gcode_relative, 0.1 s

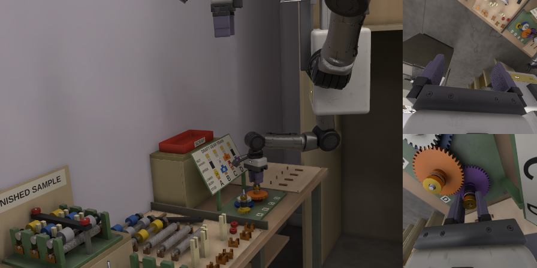R 314 -225 78, 0 0 -100, 74 -67 0, 25. L 327 461 729, 0 0 -100, 0 -100 0, 94. Base. Camera 173 1678 756, 18 -95 -23, -98 -17 -7

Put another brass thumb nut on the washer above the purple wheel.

T1 G91 G1 X0.0 Y0.0 Z0.0 A0.0 B0.0 C-11.8 S0.0
